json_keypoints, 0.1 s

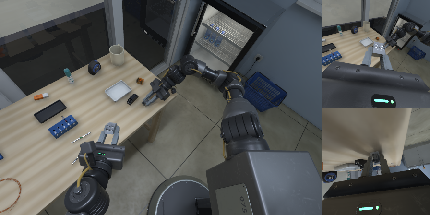R 341 -556 20, 64 37 -67, -50 86 0, 20. L 469 -278 277, -10 -93 -34, -99 11 0, 23. Camera 396 -64 790, -14 -51 -85, -99 3 15
{"right": {"points": [264.5, -600.0, 101.3, 351.3, -573.0, 20.5, 331.1, -538.2, 20.4]}, "left": {"points": [481.6, -165.9, 317.8, 448.1, -275.7, 276.7, 490.5, -280.3, 276.6]}}

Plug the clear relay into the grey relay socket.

{"right": {"points": [264.5, -600.1, 105.3, 346.3, -564.4, 24.4, 336.2, -547.0, 24.3]}, "left": {"points": [481.6, -165.8, 317.9, 459.4, -276.8, 276.8, 479.3, -278.9, 276.7]}}
